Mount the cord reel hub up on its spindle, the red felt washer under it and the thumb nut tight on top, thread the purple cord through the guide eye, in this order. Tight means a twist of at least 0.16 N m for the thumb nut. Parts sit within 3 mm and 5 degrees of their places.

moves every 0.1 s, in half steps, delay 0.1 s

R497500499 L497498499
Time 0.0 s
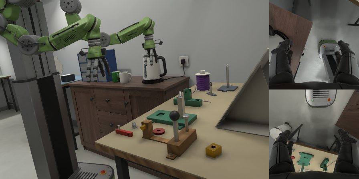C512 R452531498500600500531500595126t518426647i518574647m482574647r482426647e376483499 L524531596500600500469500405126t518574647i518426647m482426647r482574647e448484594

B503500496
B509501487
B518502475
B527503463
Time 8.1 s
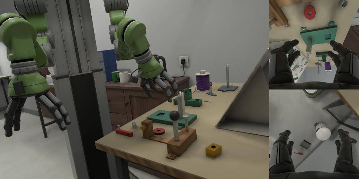C512 R429545380500600500600500500126t518426647i518574647m482574647r482426647e406497452 L520547432533591526438500579086t518551647i518449647m482449647r482551646e487502491

R499542503e501544497 L499542503e501544497
R501542502e502544496 L499542503e501544497
R501540502e502542496 L499540503e501542497
R499530503e502536496 L499530503e501534497
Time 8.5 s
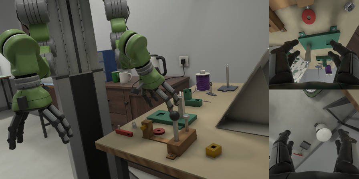C512 R429555380500600500600500500126t518426647i518574647m482574647r482426647e406507452 L520556432533591526438500579086t518551647i518449647m482449647r482551646e487512491

R499516503e501524497 L499516503e501522497
hold
hold
hold
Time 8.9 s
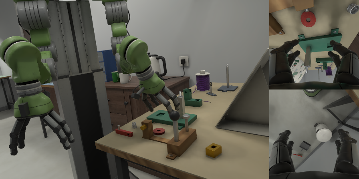C512 R429558380500600500600500500126t518426647i518574647m482574647r482426647e406513452 L520559432533591526439500579086t518551647i518449647m482449647r482551646e487517491

hold
L501500502
L498504497502500499500t500494500i500506500m500506500r500494500
L490510485506500494500t500488500i500511500m500511500r500488500
L487516475510500489500t500488500i500512500m500512500r500488500
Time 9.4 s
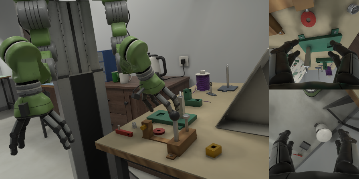C512 R429558380500600500600500500126t518426647i518574647m482574647r482426647e406512452 L520560432534590526438500579084t518550647i518450646m482450646r482551647e487517491

L485520472510500486500i500512500m500512500r500488500
L486522474509500487500t500496500i500512500m500512500r500488500
L486522478507500489500t500494500i500512500m500512500r500488500
L489526483505500492500t500489500i500512500m500512500r500488500
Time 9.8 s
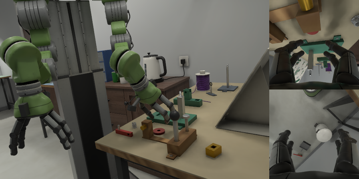C512 R429558380500600500600500500126t518426647i518574647m482574647r482426647e406512452 L517564426542585533438499579058t518538647i518464647m482464647r482536647e485516482

R500498504 L493528488504502495500t500488500i500505500m500505500r500495500
L496526493502502496500t500490500i500505500m500505500r500495500
L497522499i500504500m500504500r500496500
L498516501t500498499i500505499m500505499r500495499
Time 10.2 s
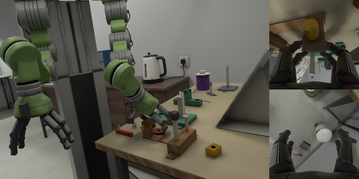C512 R429558380500600500600500500126t518426647i518574647m482574647r482426647e406513452 L515570422546581537438499579036t518526647i518474647m482474647r482526647e483515477

L499508503t500497499i500506499m500506499r500494499
Li500505499
hold
hold
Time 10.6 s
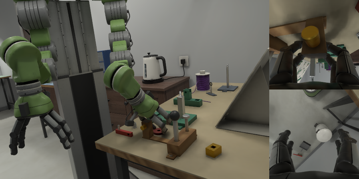C512 R429558380500600500600500500126t518426647i518574647m482574647r482426647e406512452 L515571422546581536439500579033t518525646i518476646m482480646r482520646e483515476

hold
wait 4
L503486508
L508464509500502500500
L516438511499508498500t500497500i500505499m500502500r500498500
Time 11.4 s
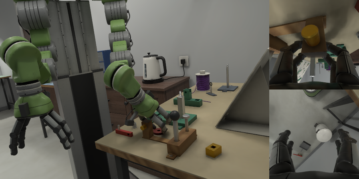C512 R429558380500600500600500500126t518426647i518574647m482574647r482426647e406513452 L515570422546581536439499579030t518523646i518478646m482481646r482519646e483515477

L524416516499512498500t500501501i500498501m500496501r500504501
L529406520502516499500i500497501
L521438515
L509478506502504499500
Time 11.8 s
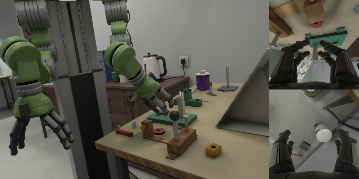C512 R429558380500600500600500500126t518426647i518574647m482574647r482426647e406512452 L520554425549581531446500584027t518522647i518479646m482479646r482521646e484513482

hold
hold
Le501474497
hold
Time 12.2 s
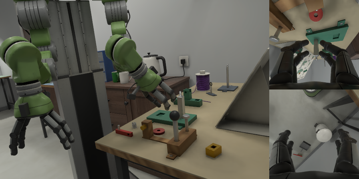C512 R429558380500600500600500500126t518426647i518574647m482574647r482426647e406512452 L521551425550581531448500585029t518523647i518478647m482477647r482523647e484512482

hold
L494512502500496500500t500501500i500499500m500499500r500501500
L489526498500494500500t500507500i500493500m500493500r500507500e497498492
L486532497498492501500t500512500i500488500m500488500r500512500e497494492
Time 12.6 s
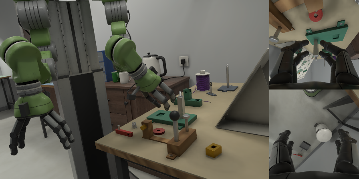C512 R429558380500600500600500500126t518426647i518574647m482574647r482426647e406512452 L521552425550581532447500585029t518523647i518477647m482477647r482523647e484512482

Re502500499 L485532495498492501500t500514500i500485500m500485500r500515500e498490489
L485536498500492500500t500510500
L485536498498492501500
L487534499498494501500
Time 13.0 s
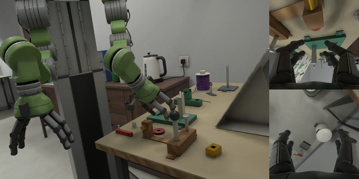C512 R429558380500600500600500500126t518426647i518574647m482574647r482426647e406512452 L518560424548581535441500581057t518537647i518464647m482463647r482537647e483510479

L492532498498496501500
L494532499
L496528498
L498522501
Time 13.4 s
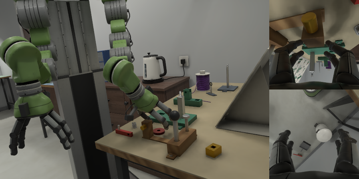C512 R429558380500600500600500500126t518426647i518574647m482574647r482426647e406512452 L515568423546581536439499579061t518539647i518462647m482461647r482539647e483511477

L499516503
L499510503
hold
L499500503500500500500
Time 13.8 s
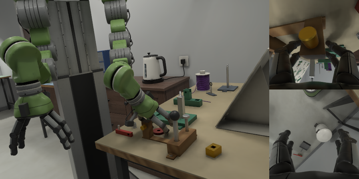C512 R429558380500600500600500500126t518426647i518574647m482574647r482426647e406512452 L515572423546581536439500579061t518539647i518462646m482461647r482539647e483512477

Li500499500
Lt500497500i500503500m500503500r500497500
Lt500491500i500508500m500508500r500492500
Lt500488500i500512500m500512500r500488500
Lt500488500i500512500m500512500r500488500
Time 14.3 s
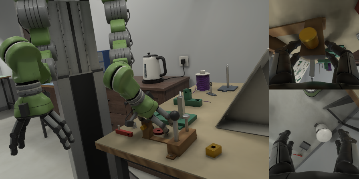C512 R429558380500600500600500500126t518426647i518574647m482574647r482426647e406512452 L515572422546581536439500579053t518533647i518464646m482465647r482535647e483512477

Lt500494500i500511500m500506500r500494500
Lt500496500i500505500m500505500r500495500
Lt500497499i500502499m500502499r500498499
L500502504t500495499i500505499m500505499r500495499
hold
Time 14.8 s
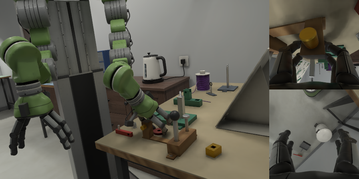C512 R429558380500600500600500500126t518426647i518574647m482574647r482426647e406512452 L515572422546581536439500579038t518526647i518471647m482475647r482525647e483512477

Lt500495499i500506499m500504499r500496499
hold
hold
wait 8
L503482505
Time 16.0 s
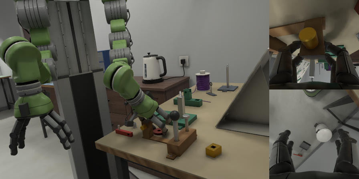C512 R429558380500600500600500500126t518426647i518574647m482574647r482426647e406512452 L515572423546581536439500579037t518524647i518471646m482479645r482521645e483512477

L504462507500502500500
L503438508498506501500
L502420511498512501500
L504402514498516501500
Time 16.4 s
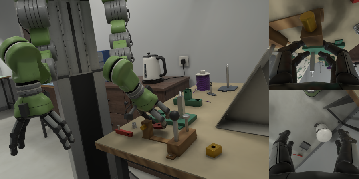C512 R429558380500600500600500500126t518426647i518574647m482574647r482426647e406512452 L515564423547581534441500580037t518524647i518471646m482479645r482520645e483511479

L510394520501518502500
L528404537501514502500
L549420554501506502500
L564442571
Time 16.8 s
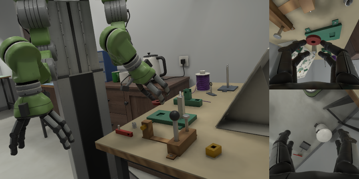C512 R429558380500600500600500500126t518426647i518574647m482574647r482426647e406512452 L518543428549583527451501587037t518524647i518471646m482479645r482520645e483505487

L575462581502494499500
L580478585502490499500
L580486585502488499500
L580492585502486499500
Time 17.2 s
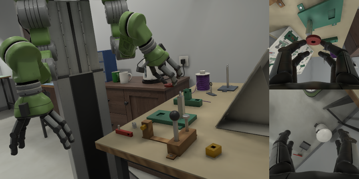C512 R429558380500600500600500500126t518426647i518574647m482574647r482426647e406512452 L534534444548583528449501586037t518524647i518471646m482479645r482520645e488502499

L580492585503486498500
L580494585503488498500
L580494585502488499500
L580494585502486499500
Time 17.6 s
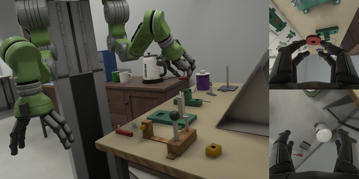C512 R429558380500600500600500500126t518426647i518574647m482574647r482426647e406512452 L551532462546583533441500581037t518524647i518471646m482479645r482520645e492506507

L580492585501486497500
L580494585501488497500
L580494585502488499500
L578492586502488499500
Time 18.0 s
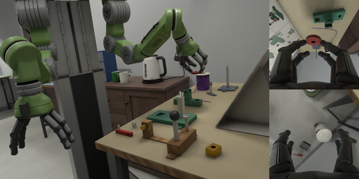C512 R429558380500600500600500500126t518426647i518574647m482574647r482426647e406512452 L568531480542583537434500575037t518524647i518471646m482479645r482520645e497510511

L578492586501488497500
L579492583501488497500
L579492583501488497500
L580494585501488497500
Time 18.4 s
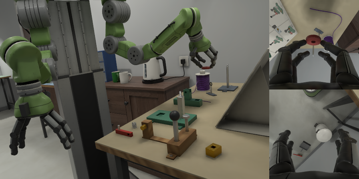C512 R429558380500600500600500500126t518426647i518574647m482574647r482426647e406512452 L586530498538583541427500569037t518524647i518471646m482479645r482520645e505511513

L578494586502488499500
L578494586502488499500
L580496585501488497500
L579498583502488496500
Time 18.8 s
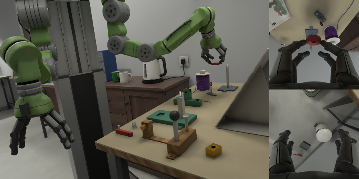C512 R429558380500600500600500500126t518426647i518574647m482574647r482426647e406512452 L603529516534583545421499561037t518524647i518471646m482480645r482520645e517509516

L579502583502486496500
L576508582502486496500
L570512574502488496500
L555512557501490497500
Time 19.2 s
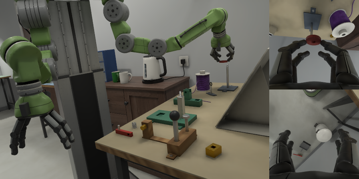C512 R429558380500600500600500500126t518426647i518574647m482574647r482426647e406512452 L620530534529582550415499552037t518524647i518471646m482480645r482520645e531505519

L535510540501492497500
L516504521
hold
hold
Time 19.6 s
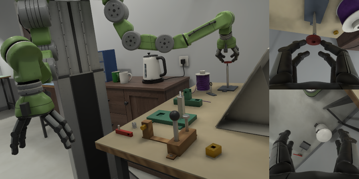C512 R429558380500600500600500500126t518426647i518574647m482574647r482426647e406512452 L629533543527581552412499547037t518524647i518471646m482480645r482520645e538501522

hold
hold
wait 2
L497498499
hold
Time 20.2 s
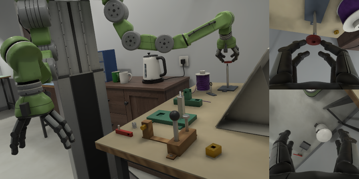C512 R429558380500600500600500500126t518426647i518574647m482574647r482426647e406512452 L629533543527581552412500547037t518524647i518471646m482480645r482520645e538501522

hold
L497496499
hold
L496502500
L490512504
L490518504
L494520502
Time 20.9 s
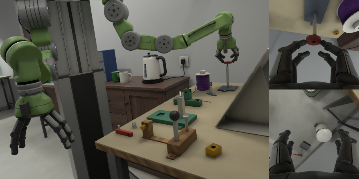C512 R429558380500600500600500500126t518426647i518574647m482574647r482426647e406512452 L629534543527581552412500547037t518524647i518471646m482480645r482520645e537502522

L497524499
L497528499
L498536501
L498546501
